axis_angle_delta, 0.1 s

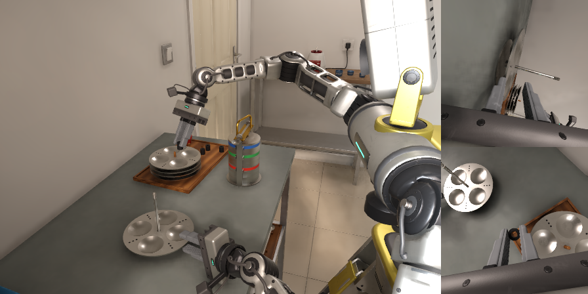R 569 -228 169, 31 41 -86, 80 -60 0, 18. L 483 71 50, 83 -52 -20, 17 -11 98, 29. Base. Camera 302 654 581, 15 -89 -43, -99 -15 -2

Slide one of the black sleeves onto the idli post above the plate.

right position: 0.6 5.2 0.6; rotation: 0.05 -0.03 1.00 8.0; gripper: 0.0
left position: -1.7 -2.9 0.7; rotation: 0.52 0.67 -0.53 4.6; gripper: 1.3
base: 0.0 0.0 0.0
